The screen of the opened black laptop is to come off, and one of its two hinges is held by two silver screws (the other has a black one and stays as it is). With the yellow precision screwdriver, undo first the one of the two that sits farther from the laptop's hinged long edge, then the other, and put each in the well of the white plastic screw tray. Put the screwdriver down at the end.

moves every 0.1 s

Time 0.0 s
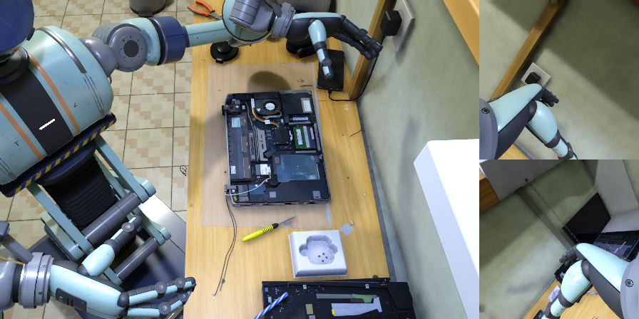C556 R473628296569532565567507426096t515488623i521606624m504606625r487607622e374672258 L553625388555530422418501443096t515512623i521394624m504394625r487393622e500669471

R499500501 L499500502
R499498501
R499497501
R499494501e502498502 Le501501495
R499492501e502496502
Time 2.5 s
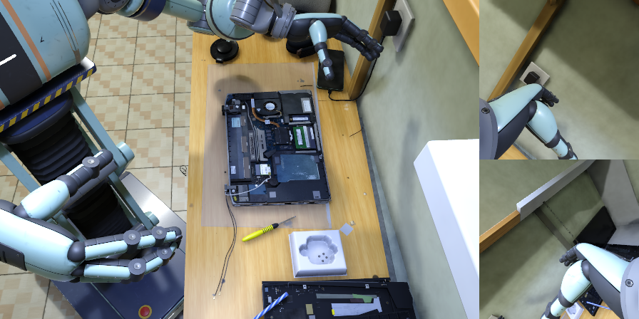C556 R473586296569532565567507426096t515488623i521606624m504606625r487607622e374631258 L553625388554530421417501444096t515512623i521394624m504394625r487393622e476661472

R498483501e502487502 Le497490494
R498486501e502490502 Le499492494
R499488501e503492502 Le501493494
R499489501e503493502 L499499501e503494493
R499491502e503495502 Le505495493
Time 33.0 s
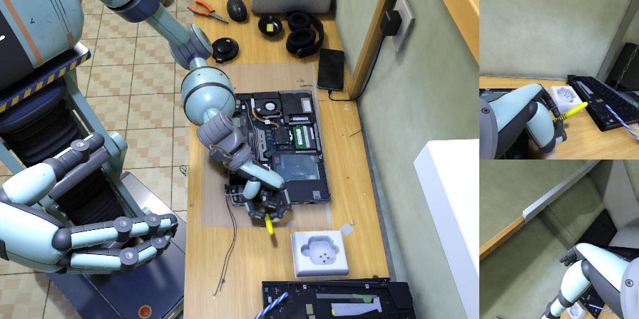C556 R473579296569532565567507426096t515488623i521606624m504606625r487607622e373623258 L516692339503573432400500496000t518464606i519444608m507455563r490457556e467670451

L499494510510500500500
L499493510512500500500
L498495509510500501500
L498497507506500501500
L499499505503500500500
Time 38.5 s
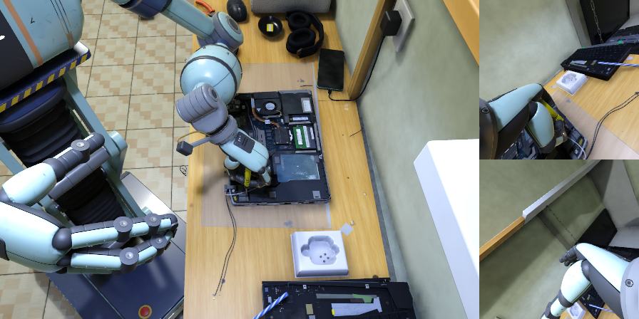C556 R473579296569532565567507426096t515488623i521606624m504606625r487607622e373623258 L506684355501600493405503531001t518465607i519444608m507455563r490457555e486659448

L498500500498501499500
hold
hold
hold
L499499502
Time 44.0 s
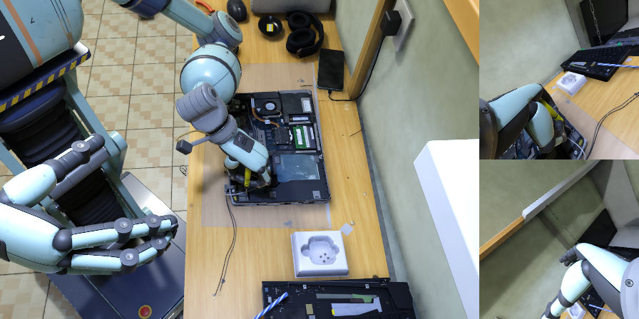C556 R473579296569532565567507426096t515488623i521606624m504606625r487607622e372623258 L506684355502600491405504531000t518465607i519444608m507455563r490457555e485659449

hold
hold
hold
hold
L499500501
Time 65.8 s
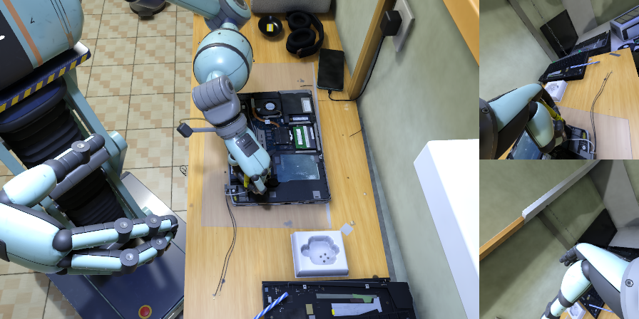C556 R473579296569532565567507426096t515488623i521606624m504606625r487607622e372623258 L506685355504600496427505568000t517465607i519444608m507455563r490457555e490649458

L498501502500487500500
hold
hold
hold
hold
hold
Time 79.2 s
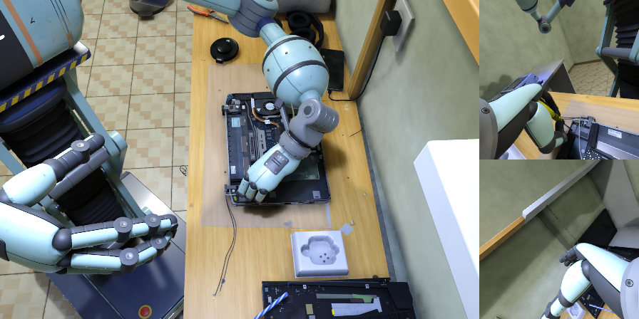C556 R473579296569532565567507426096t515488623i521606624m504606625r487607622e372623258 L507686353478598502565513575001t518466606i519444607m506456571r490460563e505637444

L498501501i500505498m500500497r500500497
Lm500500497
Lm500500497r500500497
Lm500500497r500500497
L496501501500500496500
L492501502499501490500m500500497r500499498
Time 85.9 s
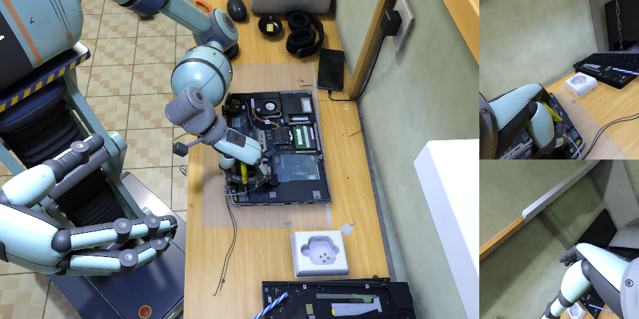C556 R473579296569532565567507426096t515488623i521606624m504606625r487607622e372623258 L505686357510598481401512512003t519468607i519444608m506455562r489456556e483659452

Lt500503500i500497500
Lt500504501
Lt500504500
Lt500501500
Lt500498500
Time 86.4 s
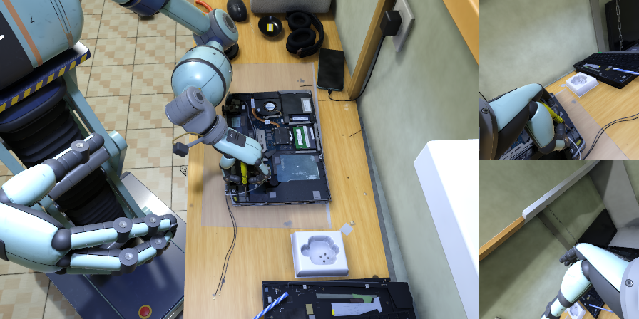C556 R473579296569532565567507426096t515488623i521606624m504606625r487607622e372623258 L505686357510598481402512512009t519472607i519441608m506455562r489456556e483659452

Lt500497500
hold
hold
L499498501
L499497500501503500500
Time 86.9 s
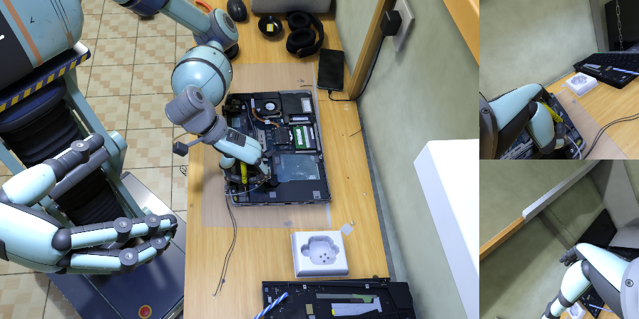C556 R473579296569532565567507426096t515488623i521606624m504606625r487607622e372623258 L505685357509598481402512513006t519469607i519441608m506455562r489456556e483659452

L501497500501517500500
L503498501500532500500i499497500m500501504r500502503
L503500502500538500500t499499500m500501506r501502505
L504500501500539500500r501503506e523453525
L503500500499539501500m500500506r500501505
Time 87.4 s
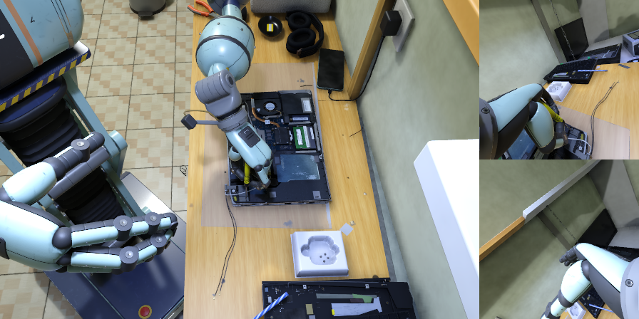C556 R473579296569532565567507426096t515488623i521606624m504606625r487607622e372623258 L506685357497598480428512568006t518469607i518438608m506456568r490459561e491641467

L503499499499538501500
L503499499499534501500m500500502r500500502
L503498499499529500500m500500502r500500502
L502498500499526500500m500500502
L501499499500526500500
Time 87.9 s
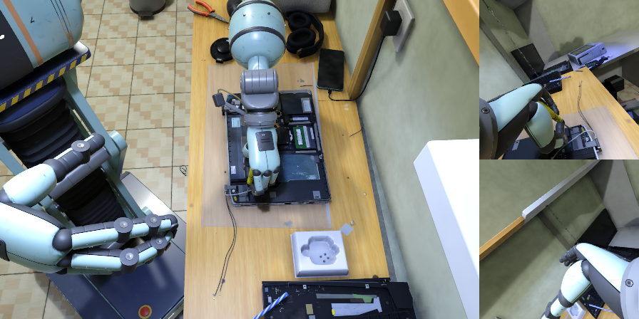C556 R473579296569532565567507426096t515488623i521606624m504606625r487607622e372623258 L507685356486598485477512597006t518469607i518438608m506457573r490459565e499625469

L500499498500526500500m500500502r500500501
L499498497500527500500
L499498497500530500500
L498498497499534501500
L498498496499537501500e513519454
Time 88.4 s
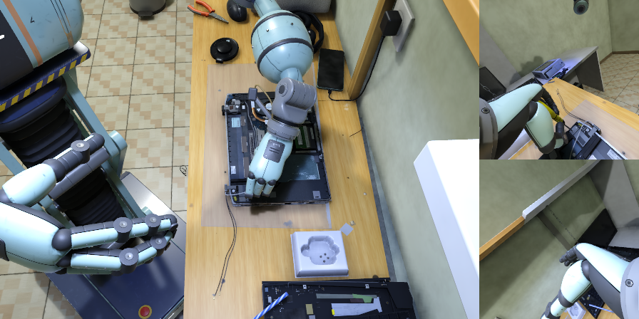C556 R473579296569532565567507426096t515488623i521606624m504606625r487607622e372623258 L508685354479598495533512594006t518469607i518438608m506457574r490459566e503628459

L498498496499539500500e514517447
L498498496500539499500e512515443
L496499497500539499500e510511441
L496499498500539500500e509506440
L496500498501538500500e508499441
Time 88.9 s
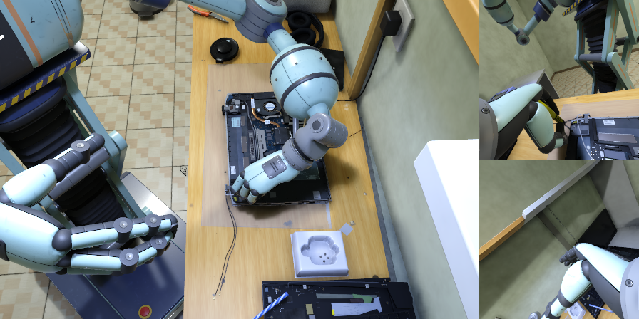C556 R473579296569532565567507426096t515488623i521606624m504606625r487607622e372623258 L506685352481598509588513546006t518469607i518438608m506457574r490459566e509633435

L497499499501526499500
hold
hold
L498500503
hold
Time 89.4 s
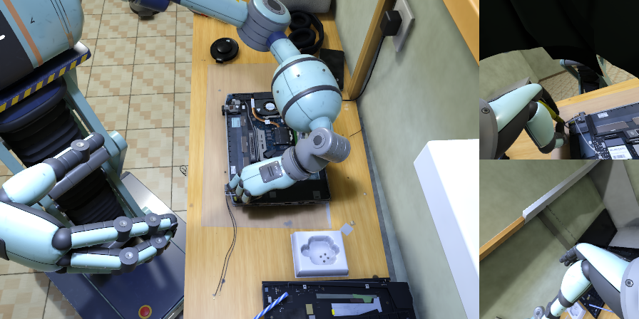C556 R473579296569532565567507426096t515488623i521606624m504606625r487607622e372623258 L506685352483598513594512531006t518469607i518438608m506457574r490459566e510632427

L499500501500500500500
hold
hold
hold
hold
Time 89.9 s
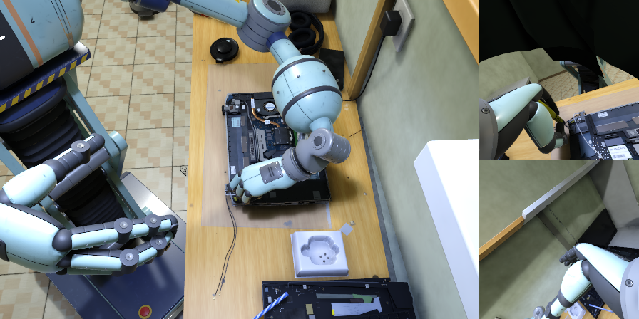C556 R473579296569532565567507426096t515488623i521606624m504606625r487607622e372623258 L506685352483598513594512531006t518469607i518438608m506457574r490459566e510632427

hold
L499501501
hold
L498501501t500498500i500502500
Lt500495499i501505500
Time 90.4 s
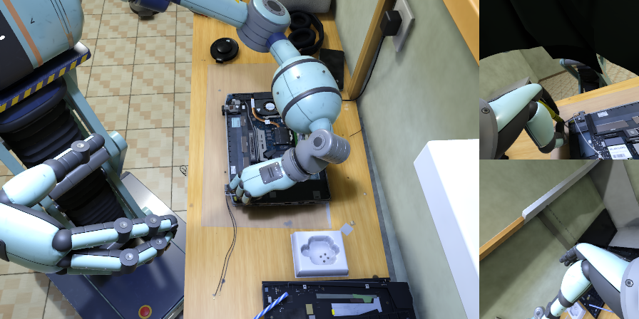C556 R473579296569532565567507426096t515488623i521606624m504606625r487607622e372623258 L506686352483598513594512531005t518468607i518439608m506457574r490459566e510632427

hold
Lt500501500i501505500
Li500505500
L499500501t500499499i500502499
Lt500495497i500502497m500500498r500500498
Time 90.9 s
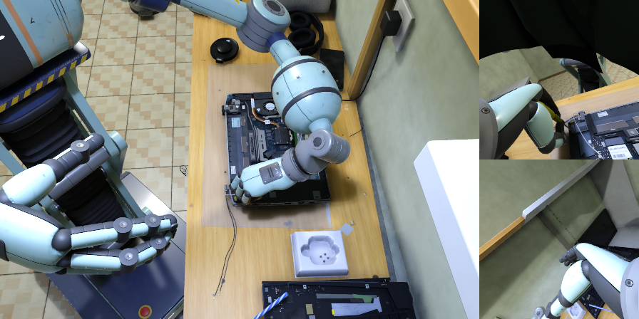C556 R473579296569532565567507426096t515488623i521606624m504606625r487607622e372623258 L506686352483598513594512531002t517468607i519444608m507457574r490459566e510632427

L499501501t501494497m500500497r500500497
Lt500498499i500501499m500500497
L498501501m500500497r500500497
Lm500500497r500500497
Lt500498499i500503499m500500497
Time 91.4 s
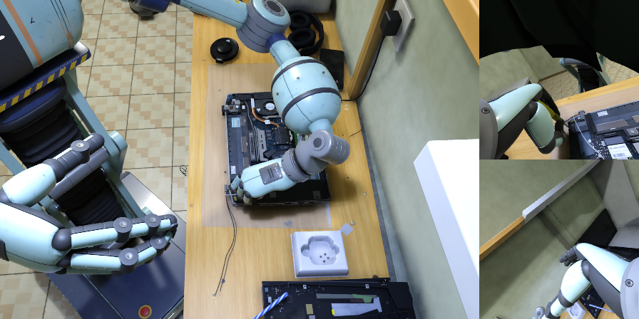C556 R473579296569532565567507426096t515488623i521606624m504606625r487607622e372623258 L506686352483598513594512531001t517466606i519443607m507456569r490459561e510632426

L498500502499500499500t501497499m500500497r500499497
L495500504496500495500t501496498i501504498m500500497
L492501506493499491500m500500497r500499497
L491501507492499489500t500495498i501505498m500500497
L491501507492496490500r500499498
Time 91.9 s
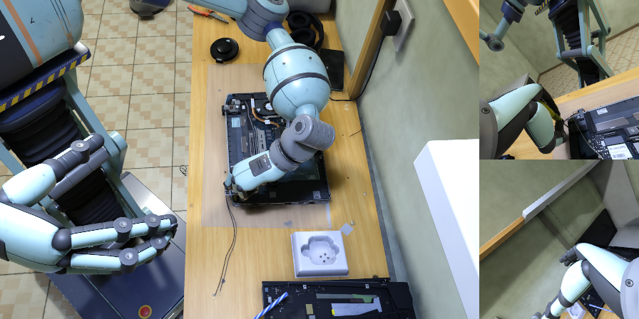C556 R473579296569532565567507426096t515488623i521606624m504606625r487607622e372623258 L504686353497600502595502532001t518466606i519444607m507456565r490458557e509631434

L494501504496482494500m500499498
L498502501499467498500r500499499
L500502500500460500500
L500501501500459501500
L500501501499459500500
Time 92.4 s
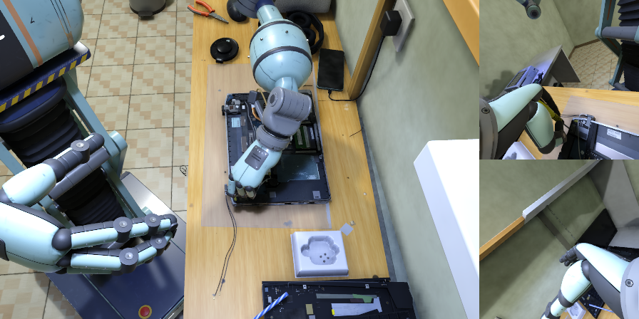C556 R473579296569532565567507426096t515488623i521606624m504606625r487607622e372623258 L504686353501600501557499582001t517466606i519444608m507455563r490457556e506629451

L500502501499460500500
L500502501500460500500
L501501501500459500500
L501502502499459500500
L501502502499459500500
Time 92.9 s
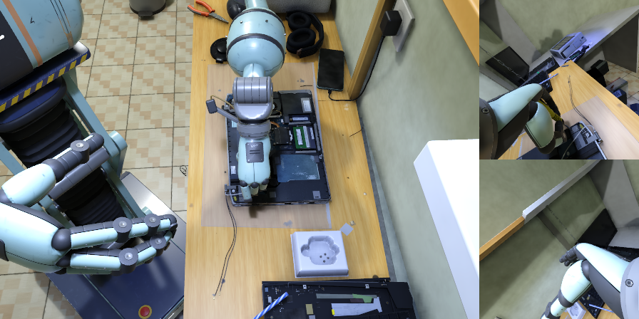C556 R473579296569532565567507426096t515488623i521606624m504606625r487607622e372623258 L505685353500600500485500599001t517466606i519444607m507455563r490457556e503627461

L501501502500459500500
L501501502500459500500
L501502502500459499500
L500502502500460499500
L500501502500460499500
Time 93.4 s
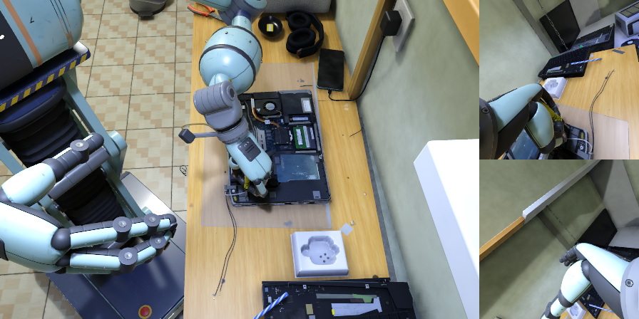C556 R473579296569532565567507426096t515488623i521606624m504606625r487607622e372623258 L506685354500600500421499561001t517466606i519444607m507455563r490457556e499640454

L501501503500459499500
L500501503500459499500
L499501504497468498500
L497502506492484496500
L496502509489496494500
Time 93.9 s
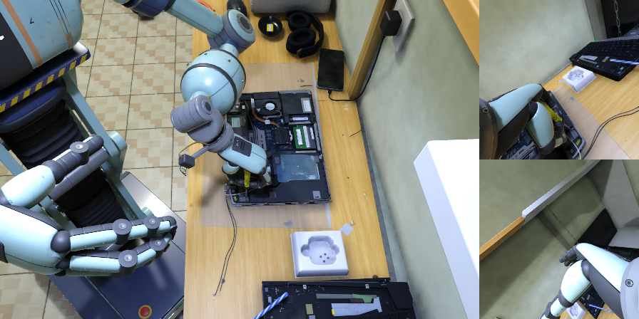C556 R473579295569531565567507426096t515488623i521606624m504606625r487607622e372623258 L505686355503600492401504514001t517466606i519444607m507455563r490457556e493653443

L496502510488499493500
L496502508490499494500t500497499i500502499
L498501504t499500500i500501500
Lt500501500i500499500
Lt500501500
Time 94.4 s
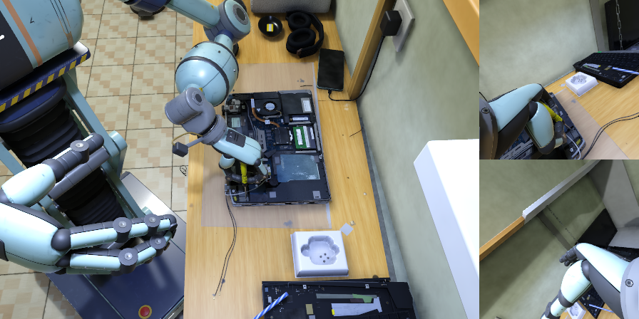C556 R473579296569532565567507426096t515488623i521606624m504606625r487607622e372623258 L504686357509598481401512512003t517467607i519443608m507455563r490457556e490653452

Lt500501500i500499500
Lt500502500i500498500
Lt500503500i500497500
Lt500503500
hold
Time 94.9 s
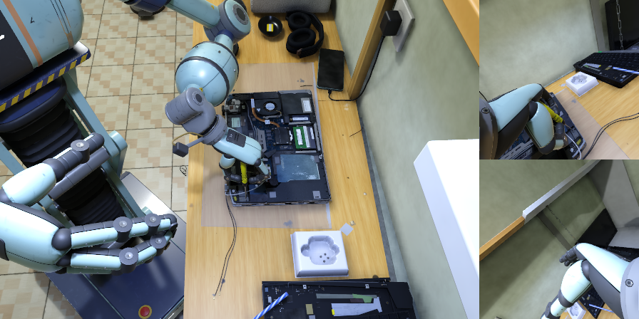C556 R473579296569532565567507426096t515488623i521606624m504606625r487607622e372623258 L505686357510598481401512512008t517471607i519440608m507455563r490457556e490653452

L499498501t500499500i500499500m500500502r500501502
L499497501t500498500
hold
Li499499500m500501502r500501502
Lt500499500m500501505r500501504
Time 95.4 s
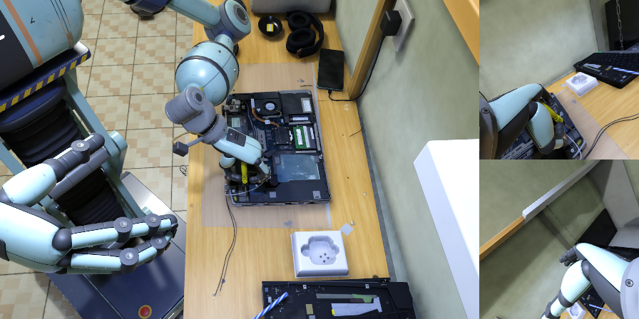C556 R473579296569532565567507426096t515488623i521606624m504606625r487607622e372623258 L505685357509598482401512512006t517469607i518439608m507456566r490458559e490653452

Lm500501505r500501505
L499499501i500499500m500500504
L499498501
L500498500500509499500
L502499500500527499500m500500502r500500501
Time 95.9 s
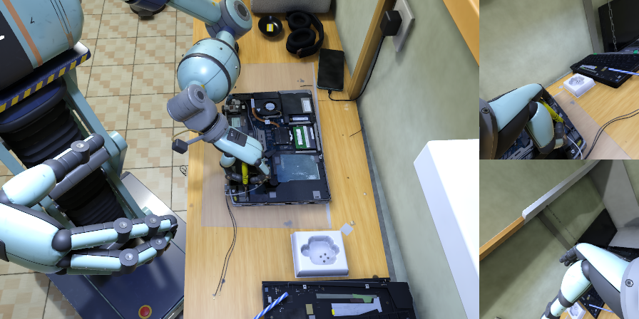C556 R473579296569532565567507426096t515488623i521606624m504606625r487607622e372623258 L505685357508598481404513524006t517468607i518438608m507456571r490459563e491651453

L503500501500539500500r500501502
L504500501500543501500m500500502
L504499500500542501500m500500502r500500502
L503498499499538501500
L502499499499534501500e514472499
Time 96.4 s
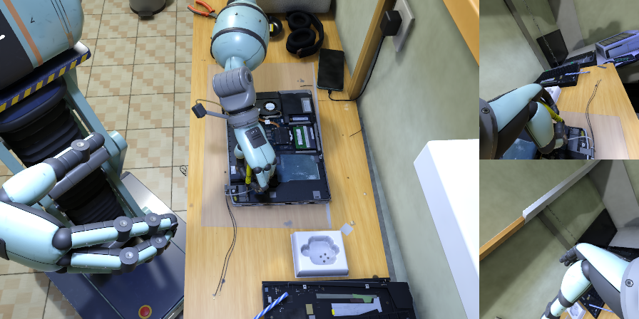C556 R473579296569532565567507426096t515488623i521606624m504606625r487607622e372623258 L506685356492598482446511584006t517468607i518438608m507457574r490460566e497628469

L502499499499531501500
L503498499499527500500
L501498499499524500500
L500499498499524500500
L499499497500525500500
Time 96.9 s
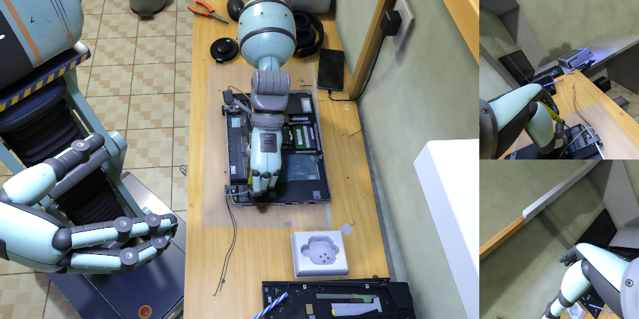C556 R473579296569532565567507426096t515488623i521606624m504606625r487607622e372623258 L508685355485598486488512599006t517468607i518438608m507457574r490459566e502619467

L499498497500527500500
L499498497500528501500
L498498497499532501500
L497499496499539500500
L498498496499535500500
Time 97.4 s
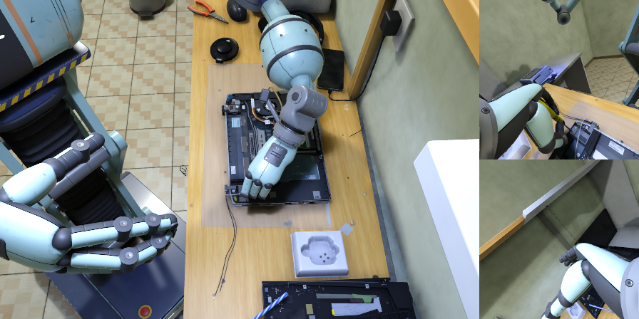C556 R473579296569532565567507426096t515488623i521606624m504606625r487607622e372623258 L507685353478598498551513585006t517468607i518438608m507457574r490459566e507626453

L498498498500519500500
hold
hold
hold
hold
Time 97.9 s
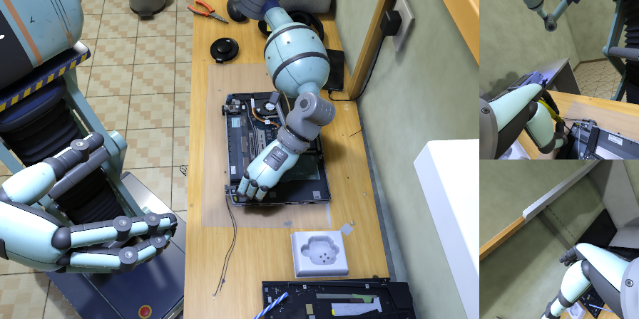C556 R473579296569532565567507426096t515488623i521606624m504606625r487607622e372623258 L507685353478598500559513580006t517468607i518438608m507457574r490459566e508628448

hold
hold
L499500501
L499501502
L499502502
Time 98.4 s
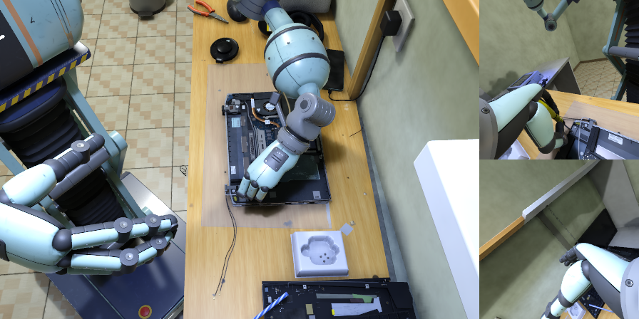C556 R473579296569532565567507426096t515488623i521606624m504606625r487607622e372623258 L507685353478598501559513580006t517468607i518438608m507457574r490459566e508628448

Lt500497500i500503500
Lt500495500i500505500
hold
Lt500501500i500505500
Lt500502499i500501500
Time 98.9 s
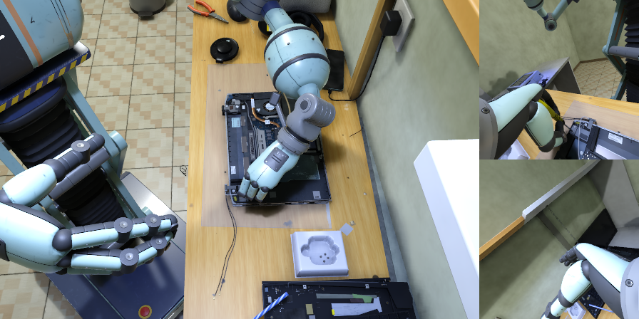C556 R473579296569532565567507426096t515488623i521606624m504606625r487607622e372623258 L507685353478598501559512580002t517467607i518443608m507457574r490459566e508628448

L498500501t501499498i501502498m500500499
Lt501495497i501504497m500500497r500500497
L499501501t501496498i501502498
L499501501t500497499i500502500m500500497r500500497
L498501501m500500497r500500497
